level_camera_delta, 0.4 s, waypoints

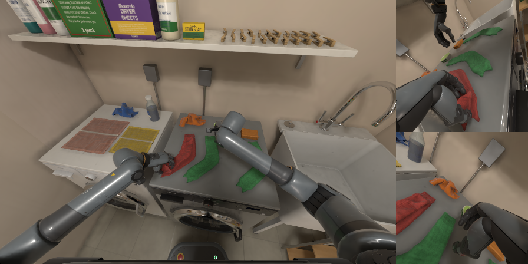R 109 519 468, -1 100 0, -2 0 100, 37, tips 16 20 123, 26 74 125, 6 74 125, -15 74 121. L -159 600 329, 8 100 6, -77 9 -63, 38, tips 17 -20 124, 26 -74 125, 6 -74 125, -15 -74 121. Base. Head 0 46. Camera 1477, 0 72 70, 100 0 0

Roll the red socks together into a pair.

R500500500t500500500i500499500m500499500r500500500 L499508500500500500499t500499500i500500500m500500500r500500500 B500500500
